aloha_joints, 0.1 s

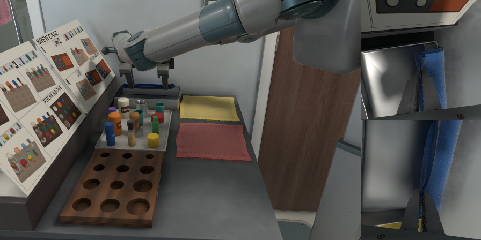R joints 64 -18 -78 41 33 -89 10, 726 109 78, 33 -31 -89, 68 -58 45, 7. L joints 61 27 -61 55 71 -61 -111, 835 226 77, 34 -31 -89, 67 -58 46, 8. Torso joints 795. Base. Camera -319 894 571, 68 -57 -46, -64 -77 1
[1.060, 0.464, -1.071, 0.959, 1.233, -1.058, -1.941, 0.06, 1.123, -0.308, -1.359, 0.712, 0.569, -1.555, 0.173, 0.06, 0.795, 0.000, 0.000, 0.000]

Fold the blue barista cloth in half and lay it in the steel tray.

[1.052, 0.469, -1.074, 0.960, 1.233, -1.066, -1.942, 0.06, 1.110, -0.309, -1.358, 0.714, 0.568, -1.546, 0.180, 0.06, 0.795, 0.000, 0.000, 0.000]
